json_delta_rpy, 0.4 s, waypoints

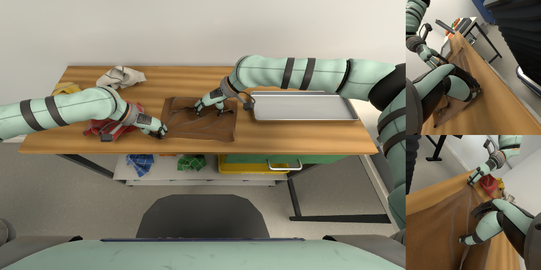R 457 -25 892, 0 2 -100, -1 100 2, 56, tips 13 7 105, 18 75 106, 3 76 105. L 380 155 866, 0 -3 -100, -5 100 -3, 0, tips 13 -37 102, 18 -46 104, 3 -44 104. Base. Head 0 55. Camera 126 0 1354, 47 0 -88, 0 -100 0

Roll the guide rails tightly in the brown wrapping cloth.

{"right": {"position": {"x": -28.0, "y": -26.1, "z": 2.3}, "rotation": {"roll": 0.2, "pitch": 0.2, "yaw": -1.6}, "grip": 0.57, "thumb": {"thumb_x": 0.0, "thumb_y": 3.0, "thumb_z": 0.0}, "index": {"index_x": -0.1, "index_y": -5.8, "index_z": 0.0}, "middle": {"middle_x": 0.0, "middle_y": -8.1, "middle_z": 0.0}}, "left": {"position": {"x": -0.1, "y": 0.2, "z": -0.3}, "thumb": {"thumb_x": 1.1, "thumb_y": -7.8, "thumb_z": -3.2}, "index": {"index_x": -0.2, "index_y": 6.7, "index_z": -2.8}, "middle": {"middle_x": 0.2, "middle_y": 1.8, "middle_z": -0.8}}, "base": {"forward": 0.0, "left": 0.2, "turn_left": 0.0}, "head": {"pan": -0.2, "tilt": 0.0}}
